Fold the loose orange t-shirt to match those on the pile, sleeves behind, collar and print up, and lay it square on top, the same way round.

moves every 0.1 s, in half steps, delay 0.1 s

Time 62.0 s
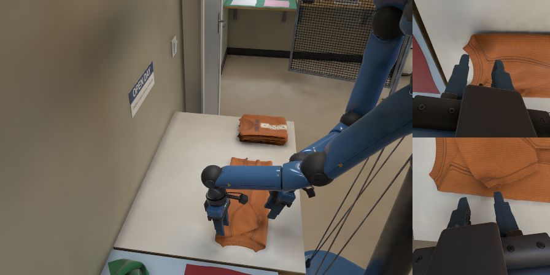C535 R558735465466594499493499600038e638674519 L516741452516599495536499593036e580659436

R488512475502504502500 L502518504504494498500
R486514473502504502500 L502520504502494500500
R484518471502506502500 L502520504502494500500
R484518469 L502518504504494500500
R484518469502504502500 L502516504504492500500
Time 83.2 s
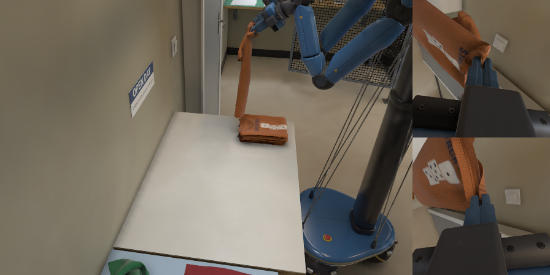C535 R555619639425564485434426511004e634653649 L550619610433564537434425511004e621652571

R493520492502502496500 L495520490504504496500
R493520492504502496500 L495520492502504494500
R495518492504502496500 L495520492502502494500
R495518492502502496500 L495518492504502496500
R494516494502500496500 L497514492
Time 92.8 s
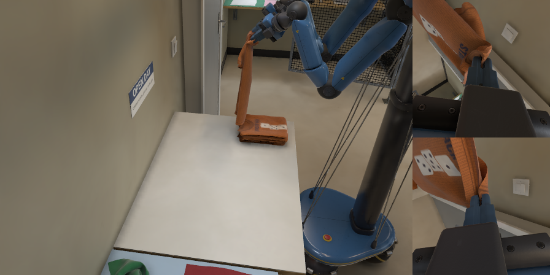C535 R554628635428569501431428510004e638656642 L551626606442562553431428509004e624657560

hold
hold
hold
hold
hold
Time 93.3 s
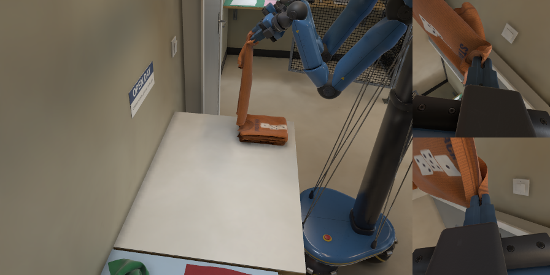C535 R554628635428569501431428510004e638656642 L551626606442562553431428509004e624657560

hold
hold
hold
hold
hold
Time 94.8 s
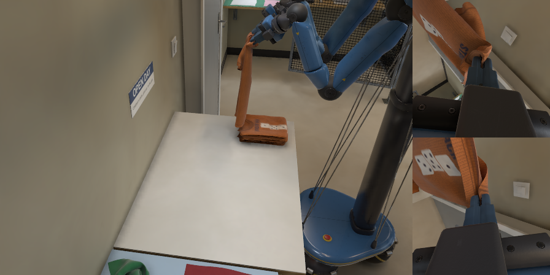C535 R554629631428569501431428510004e638655640 L550626602442562553431428509004e624658558

R499500490 L499500490
R499500492 L499500492
R500500494 L500500494
L500500496
R502502498 L502502498
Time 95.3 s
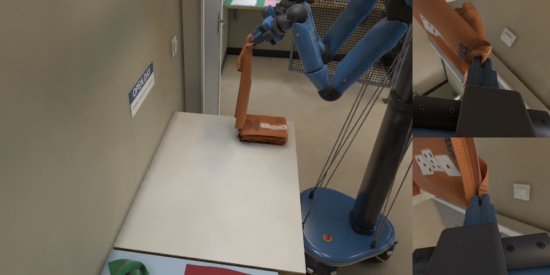C535 R553629629428569501431428510004e638655639 L549627600442562553431428509004e624658557

R502504500 L502504498
R502506500500500498500 L504506498498498498500
R504508500498500496500 L504508500498498496500
R506512500498500496500 L506512500498500496500
R506514500498498496500 L506514498498500496500
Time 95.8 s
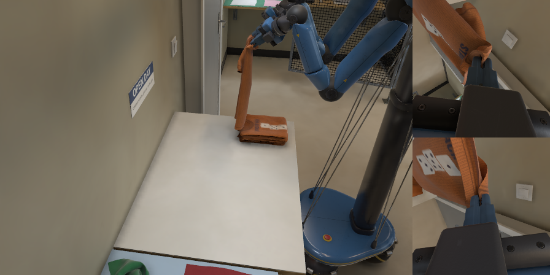C535 R554631628429571501430430510004e638656639 L550628600443564552430429509004e625658557

R506512498498498496500 L506512498498498496500
R508512499 L508512499498498496500
R512512499500500496500 L512510499
R514510499498498496500 L514510499498500498500
R518510497 L518510497498498496500
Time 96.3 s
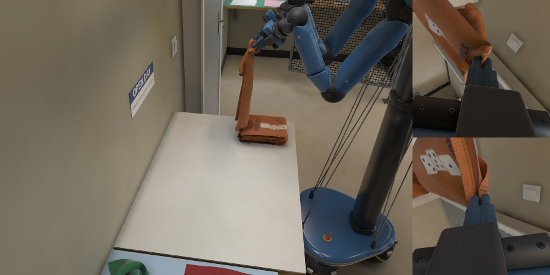C535 R556634628432573499427432510004e640657640 L552632599445566550427432510004e627659556

R524510498498498498500 L524510496498498496500
R528510498498498496500 L528510496498498498500
R530510498498498496500 L530510498498498498500
R532512496496498496500 L532512498496498496500
R532512496 L532512498496498496500
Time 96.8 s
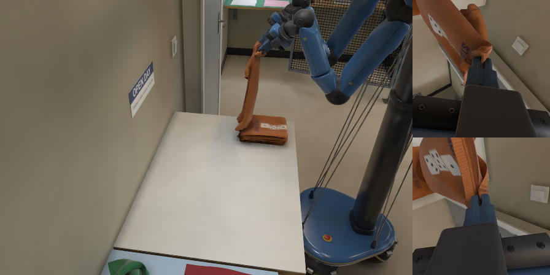C535 R563638627434575496425435510004e645659641 L559635598446569548425434510004e632661556

R530514498498498496500 L532514496496498496500
R530514498496498496500 L530514496
R530518498496498496500 L528516498498498496500
R528520498496498494500 L528518498496498494500
R528520498496498494500 L528520498496498494500
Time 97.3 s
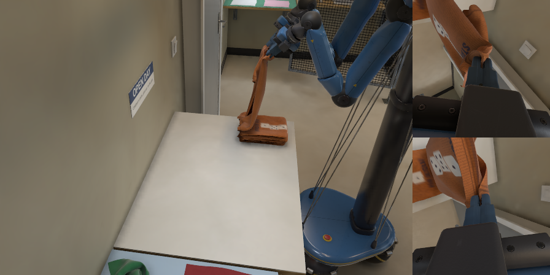C535 R572642626437577492422438511004e652662642 L568640598448572545422438510004e638664555

R528522498496498494500 L528522500496498494500
R528524498496498494500 L530524500496498494500
R530524498497498492500 L528524498496498494500
R530524500497498492500 L528526498497498492500
R528526500497498492500 L528526500497498492500
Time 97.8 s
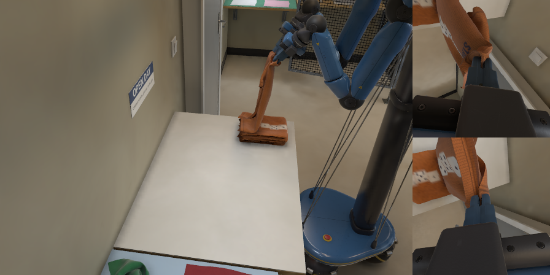C535 R580649626442581488418443512004e659665644 L575646597451577541419443511004e645666553

R526526500499498492500 L530526500497500492500
R528526500499498492500 L528524500497500492500
R528526498497498492500 L528526498497500492500
R528526498497500492500 L528526498499500492500
R528526500499500492500 L528526500499500492500
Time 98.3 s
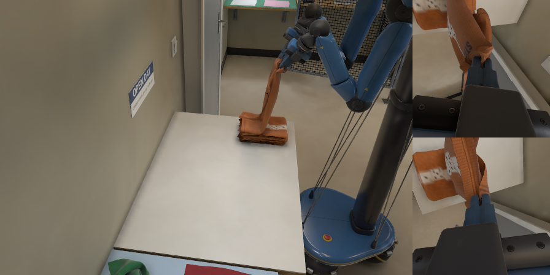C535 R587656626449584485414450512004e667667647 L583654597457582538414450512004e652667551

R528526500499498492500 L528526500499500492500
R528528500499500492500 L528526500499498492500
R526526500499500492500 L526526500498500494500
R528526498498500494500 L528526500498500494500
R530528500499500492500 L530528498499500492500
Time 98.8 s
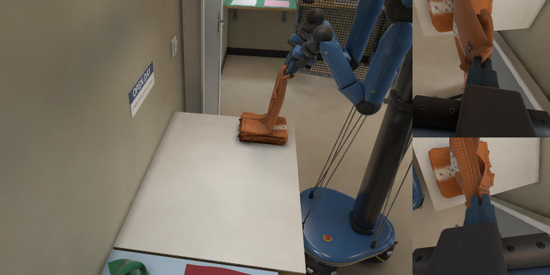C535 R595663625455588484411456513004e675668649 L591661597463585537411456513004e660668547

R530528500501500492500 L530530498499500492500
R530528498501500492500 L530530500499500492500
R528528498498500494500 L528528500500500494500
R526524500498500494500 L524524500500500494500
R520518499 L520516499
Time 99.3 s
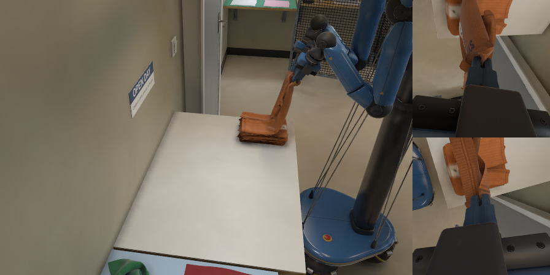C535 R603671625461590483408462513004e685669651 L599669596469588536408462513004e668668542

R512512499 L512510499500500498500
R504506500500500498500 L506504500
L502502500
R500500500
hold
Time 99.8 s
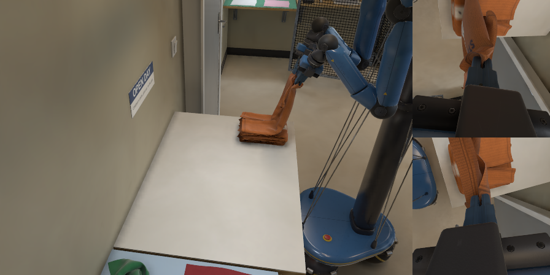C535 R605674625462591483408464514004e689668652 L601671596470588536408464513004e671668540

hold
hold
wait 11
R504504500 L504504500498500498500
R508508501498498498500 L508510499
R514514499498498496500 L514516499498500498500
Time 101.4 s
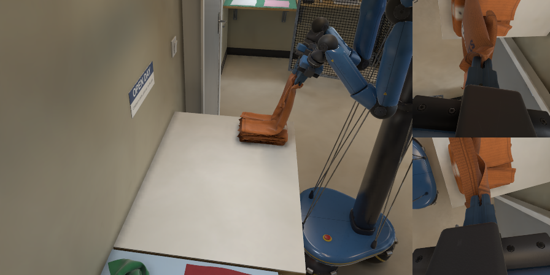C535 R605674625462591483408464514004e689668652 L601672596471589536407464513004e671668540

R518520499498500496500 L518520499498500496500
R520526499496500496500 L518524501498500496500
R520528501496498494500 L518528501496498496500
R514526501496498494500 L516528501496498494500
R510526503496500496500 L510526503496500494500
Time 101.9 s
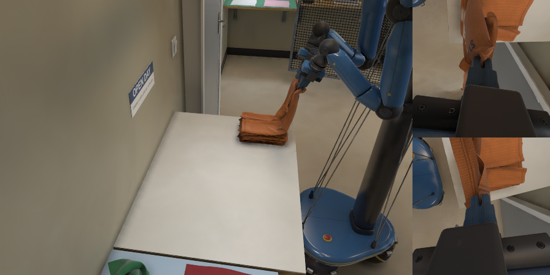C535 R610680625466592480406469513004e696668654 L606678596474591533406468513004e675668537

R506526502496500496500 L504526502496500496500
R502524502496500494500 L502526502496498496500
R500522502496498494500 L502524502496498494500
R500520504496498496500 L500522502496500494500
R500516504496500496500 L500516502496500496500
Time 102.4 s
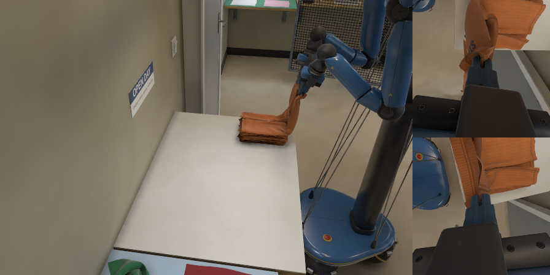C535 R611687625471593476404474514004e699667654 L607685597478593530404473513004e676667536

R502510502 L502512502
hold
hold
R500500498 L500500500
hold
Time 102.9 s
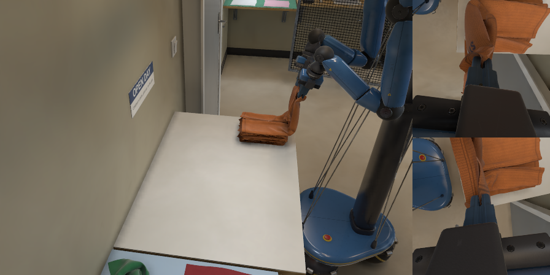C535 R611690626473593475404476514004e700667653 L607688597480594528404476513004e676668536

hold
hold
R500500502
R500500502
L500500500
R500500500
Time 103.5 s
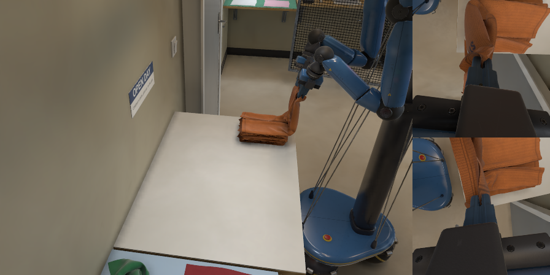C535 R611690626473593475404476514004e699667653 L607688597480594528404475513004e676668536

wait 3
B503500500
B510500500
B519500500
B524500500
B524500500
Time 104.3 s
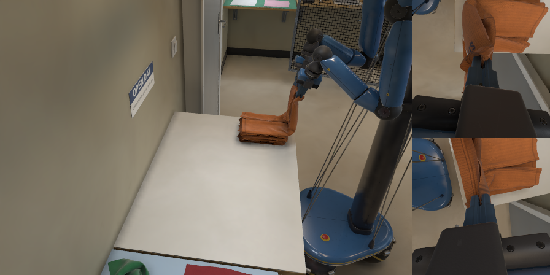C535 R608689626472593475404475514004e695667654 L604688598479594528404475513004e671667537

B518500500
L502498500 B509500500
hold
hold
hold
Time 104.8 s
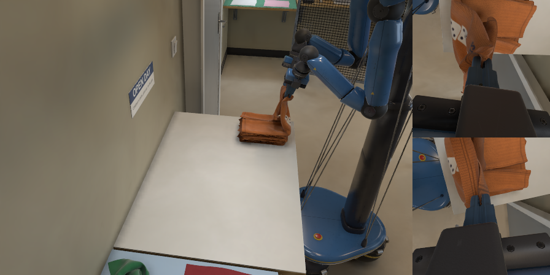C535 R598690628473593475404476514004e687667655 L594689600481594528404476513004e663668538

hold
hold
hold
hold
hold
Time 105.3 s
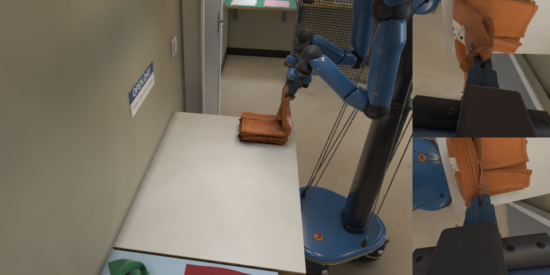C535 R599690628473593475404476514004e688667655 L595689600480594528404476513004e664668538

hold
hold
hold
hold
hold
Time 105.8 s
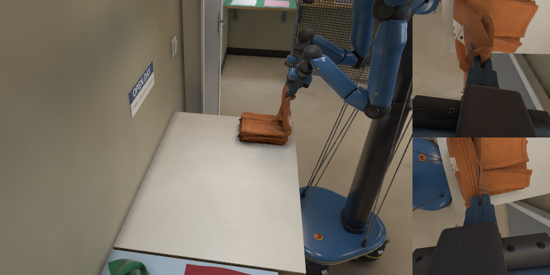C535 R600690628473593475404475514004e688667655 L596688599480594528404475513004e664668538

hold
hold
hold
hold
R494502500 L494502500
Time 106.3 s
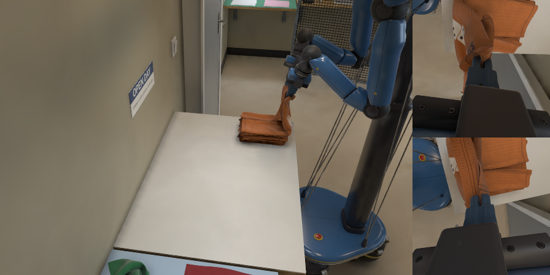C535 R599690628473593475404476514004e688667655 L595688600480594528404475513004e664668538

R488504501498500498500 L488506501498500498500
R478508503498500496500 L478510503498500494500
R470512504498500494500 L470512504498500494500
R466516504497500492500 L464516502496500494500
R462518504497500490500 L462518504497500492500
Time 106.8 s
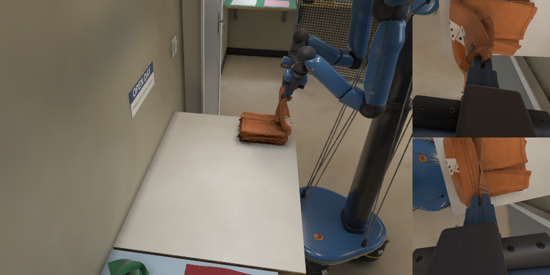C535 R595692628475593474403478514004e683668654 L591690600483595527403479514004e660668542

R460518503497500490500 L460520505497498490500
R460520505497500490500 L460520503497498490500
R462520506497498490500 L462520504497500490500
R464520506497500490500 L464522504497500490500
R468522504497500490500 L468522504497500490500
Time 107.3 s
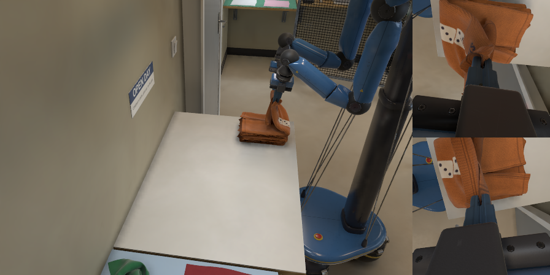C535 R584697630485594470402489514004e668668652 L580696601492597524402488514004e649668549

R472522504497500490500 L472522504497500490500
R474522506497500488500 L474524504497500488500
R474526506497500488500 L472528504497500488500
R472528504499500488500 L472528504497502488500
R474528504499502486500 L472528506497502486500
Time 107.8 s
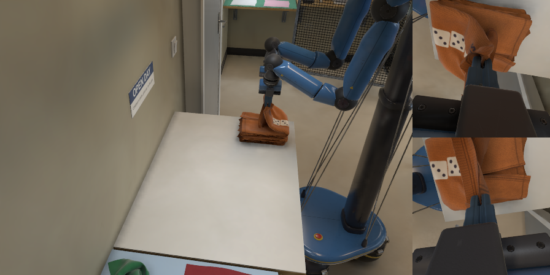C535 R576704631495594467401500515004e656667652 L572703603503598521401500514004e638667554

R476528504497502486500 L474530504497500486500
R476528504497500486500 L476530504497500488500
R478528505497500486500 L480528503499500488500
R482526503499500488500 L482526503499500486500
R484526503499500488500 L482528503497500486500
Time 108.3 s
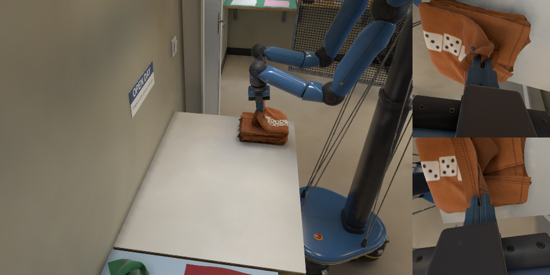C535 R569712632508593464402514515004e644664653 L565712604516597518402514515004e627664559

R484528503499502486500 L482528503497500486500
R482530503497502484500 L482530503499500486500
R484530503497500484500 L484530503499502486500
R486528503499500484500 L484530503497502486500
R486528503499500486500 L486528503497500486500
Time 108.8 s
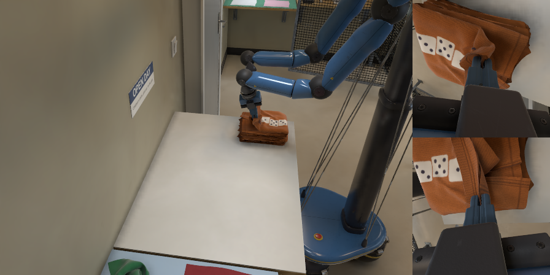C535 R564721633521590462405529515004e631659654 L560720605530594516405528515004e615658563

R488524503499500488500 L488524501499500486500
R490520501499500490500 L490520501499500490500
R494514502499500492500 L494514500498500494500
R498508502 L498508500498500496500
R500502500500500498500 L500504500
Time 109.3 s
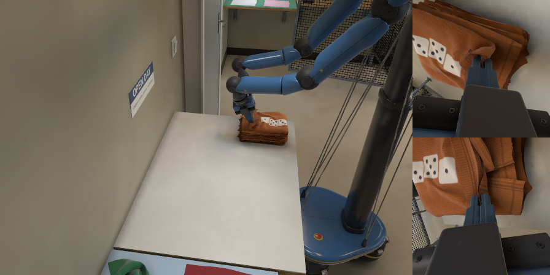C535 R561727634531586461409540515004e619651654 L557727605541590513409539515004e603650568

L500500500500500500500
hold
hold
hold
hold
hold
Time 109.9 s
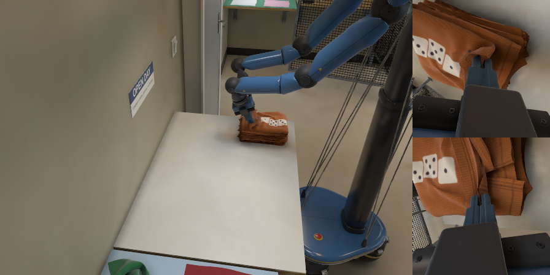C535 R561728634532586461410540515004e617650654 L556727605542590513410540514004e602649568

hold
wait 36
R500500500 L500502500
R498502500500500498500 L498504502500500498500
R496506502 L496504502
R494508502500500498500 L496506500500500498500
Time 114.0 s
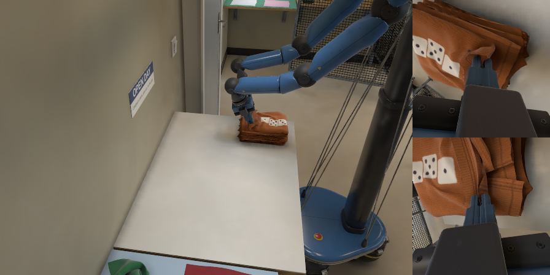C535 R561728634533586461410541515004e617650655 L556728606543589513410541514004e601649569

R496508502 L496508502
R494508502498500498500 L494510502500498498500
R494508502 L494510502
R494508502500500498500 L496506502498500498500
R498506502 L498504502
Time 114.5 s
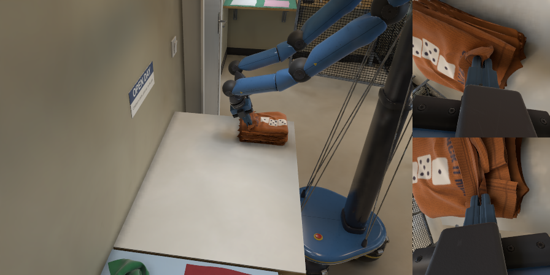C535 R559731634534585460411543514004e610645655 L555731606544589514411543514004e596644570

R498502502500498498500 L498504500
hold
hold
hold
hold
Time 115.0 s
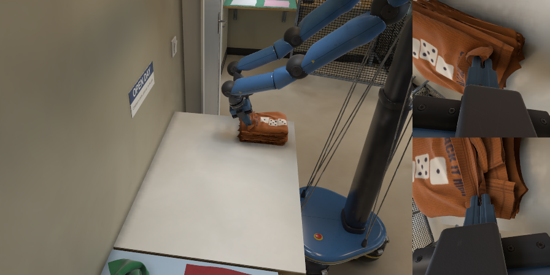C535 R558731634536585460411544514004e606640655 L554731606545588513411543514004e593641571

hold
R500500500 L498500502
R496500500500500502500 L496500502
R494500502502500504500 L494498502502500502500
R494500502502500504500 L494498502502500504500
R496498502500500504500 L496500500500500504500
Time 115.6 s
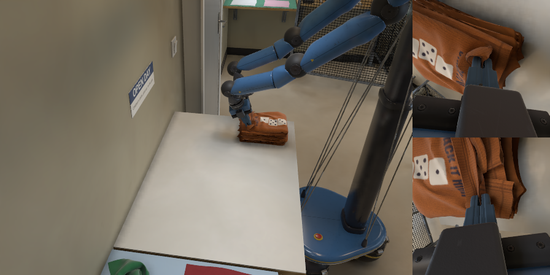C535 R558731635534585461411542514004e607641655 L553731606544589513411543514004e592640572

R496498500500500502526 L496500500500500504526
hold
R498500500
hold
hold
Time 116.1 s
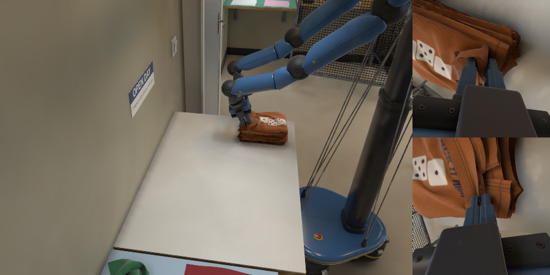C535 R557731635533586461410541514004e607641655 L553731606542590514410540514025e594642571

hold
hold
hold
hold
hold
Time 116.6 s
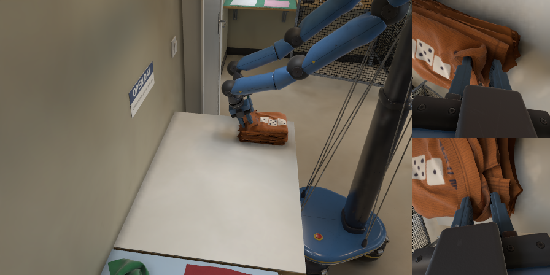C535 R557731635533586461410541514030e607641655 L553731606542590514410540514030e594642571

R500500500500500502500
R498500502502500504500 L498500500500500502500
R496500502502500506500 L494500502500500506500
R490500501503498510500 L490502501501500510500
R484502503505498512500 L484502501501500514500
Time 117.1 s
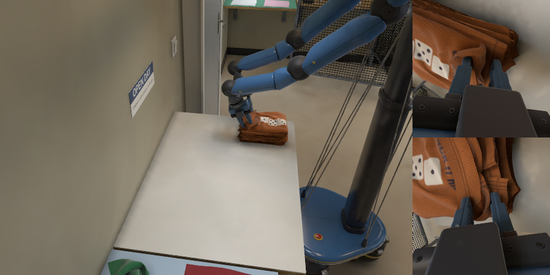C535 R556731635531587461409538514030e609643655 L552731606540591513409538514030e594643571

R482504503505498512500 L482502501499500516500
R480502503505498514500 L482502501499500514500
R482502503505498512500 L484502501501500512500
R484502503505500512500 L482502503501500512500
R482502505503500512500 L482502501501500512500
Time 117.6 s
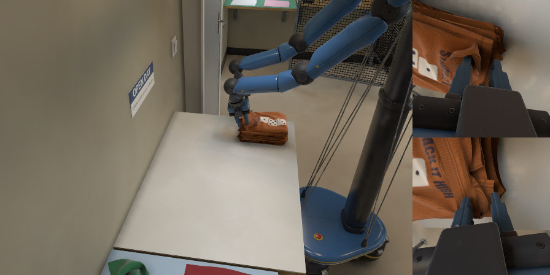C535 R551732636521592466405527514030e612646654 L547732607528595514405526514030e599647570

R484504505503500510500 L482502501499500512500
R482502505503500510500 L480502501499500510500
R482502503503498510500 L480502503501500510500
R480502503503500510500 L480502501501500510500
R480500503503500510500 L480502501501500512500
